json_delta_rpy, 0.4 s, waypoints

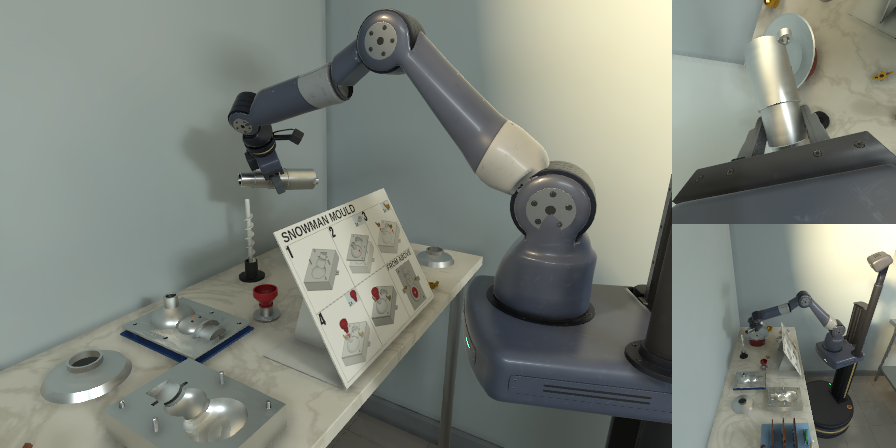R 620 -314 283, -3 -64 -77, -50 67 -55, 48. Base. Camera 256 715 504, 19 -94 -29, -98 -20 0

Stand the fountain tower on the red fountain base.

{"arm": {"position": {"x": -4.8, "y": -29.5, "z": 1.8}, "rotation": {"roll": -2.2, "pitch": -19.1, "yaw": -16.5}, "grip": 0.34}, "base": {"forward": -0.2, "left": 0.1, "turn_left": 0.0}}
